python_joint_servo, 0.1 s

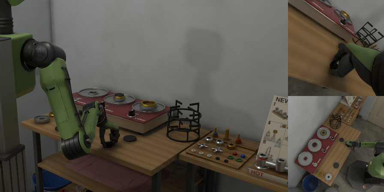R joints -23 26 129 -74 42, 355 -283 815, 0 0 -100, 90 -43 0, 30, tips 15 24 124, 24 68 125, 6 70 125, -10 40 64. Torso joints 726. Base. Camera -1132 -932 1559, 91 29 -30, 31 -95 2
arm.servo_j([-0.397, 0.455, 2.243, -1.298, 0.740])
arm.gripper.move(0.030)
arm.move_thumb(0.015, 0.024, 0.124)
arm.move_index(0.024, 0.068, 0.125)
arm.move_middle(0.006, 0.070, 0.125)
arm.move_ring(-0.010, 0.040, 0.064)
torso.move(0.726)
base.move(0.000, 0.000, 0.000)

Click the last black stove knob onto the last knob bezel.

arm.servo_j([-0.397, 0.457, 2.246, -1.301, 0.741])
arm.gripper.move(0.015)
arm.move_thumb(0.016, 0.035, 0.122)
arm.move_index(0.023, 0.061, 0.124)
arm.move_middle(0.006, 0.064, 0.124)
arm.move_ring(-0.010, 0.040, 0.061)
